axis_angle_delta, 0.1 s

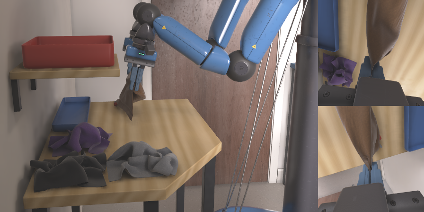R 545 -141 126, 22 0 -98, 98 -3 22, 6. L 552 110 126, 22 0 -98, -97 3 -22, 6. Base. Camera 638 1354 402, -13 -96 -27, -99 13 0

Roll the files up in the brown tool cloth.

right position: -0.1 0.0 -0.2; gripper: 0.3
left position: -0.1 0.0 -0.1; rotation: -0.14 0.94 -0.30 0.1; gripper: 0.3
base: 0.0 0.0 0.0
